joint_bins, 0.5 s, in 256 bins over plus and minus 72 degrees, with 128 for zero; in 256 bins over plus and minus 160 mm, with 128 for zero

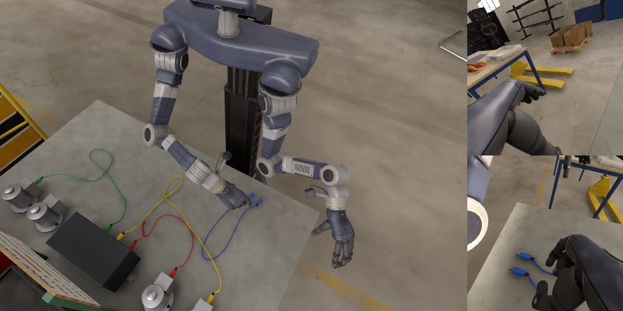R joints -10 40 -57 80 60 -70 -3, 291 207 888, -42 7 -91, 22 97 -3, 14, tips 17 26 106, 17 67 107, 6 43 74, -10 40 66, -22 39 60. L joints 49 15 20 113 27 -81 -9, 357 539 973, 41 -4 -91, -61 -75 -25, 96, tips 15 12 123, 21 -106 124, 4 -106 125, -13 -107 122, -28 -104 102. Torso joints 610. Base. Camera 716 399 1838, -50 -27 -82, -49 87 1

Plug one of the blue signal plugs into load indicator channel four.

119 132 130 114 140 130 109 36 128 128 128 128 128 128 128 128 128 128 128 128 128 128 128 128 128 128 128 128 128 128 255 128 128 128 128 128 128 128 128 128 128 128 128 128 128 128 128 128 128 128
